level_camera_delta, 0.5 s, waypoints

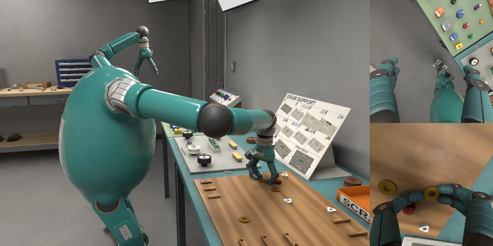R 272 470 982, 0 100 2, -53 -2 85, 24, tips 0 -22 129, 12 19 130, -12 19 130. L -233 120 1758, 4 100 3, 87 -2 -50, 126, tips 0 75 145, 12 -74 147, -12 -74 147. Base. Camera 469, -1 24 97, 100 2 0

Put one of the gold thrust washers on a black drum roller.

R499503501500500501482t500508497i500492497m500492498 L500500500 B500500500
